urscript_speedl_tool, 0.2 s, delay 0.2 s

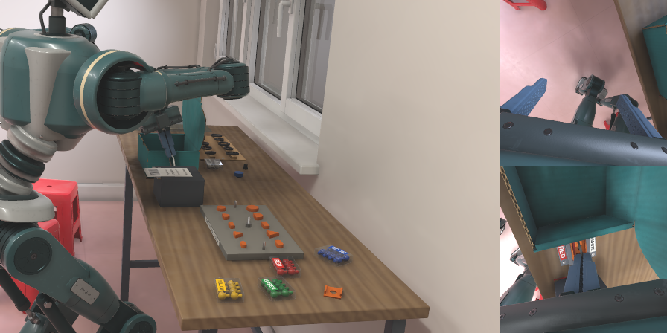R -179 497 1887, 36 93 -1, 87 -33 38, 2. L -464 419 2049, -1 100 0, 90 1 -44, 110. Base. Camera 584, 2 27 96, 100 -9 0

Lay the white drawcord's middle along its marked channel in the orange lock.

speedl(in_tool([-0.073, 0.005, 0.087, 0.25, 0.03, -0.25]), a=5) # right
rq_move(255) # right
speedl(in_tool([0.000, 0.000, 0.000, 0.00, 0.00, 0.00]), a=5) # left
rq_move(0) # left
set_base([0.000, 0.000, 0.00])
